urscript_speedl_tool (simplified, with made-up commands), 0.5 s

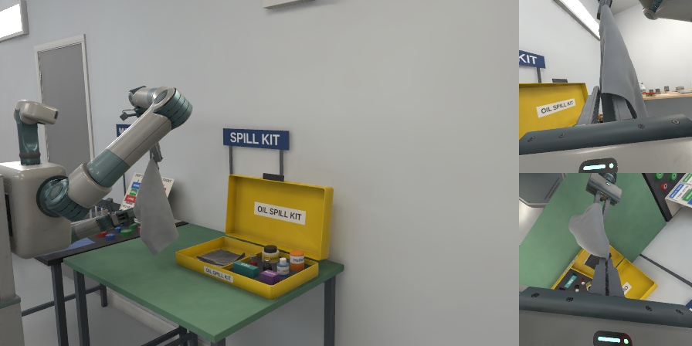R -409 211 1714, 13 93 35, 13 -36 92, 3. L -458 421 1753, 87 -34 -35, -38 0 -93, 24. Base. Camera 697, 0 16 99, 100 1 0

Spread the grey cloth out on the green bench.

right: speedl(in_tool([0.000, 0.000, 0.000, 0.00, 0.00, 0.00]), a=5)
right: rq_move(250)
left: speedl(in_tool([0.000, 0.000, 0.000, 0.00, 0.00, 0.00]), a=5)
left: rq_move(206)
set_base([0.000, 0.000, 0.000])
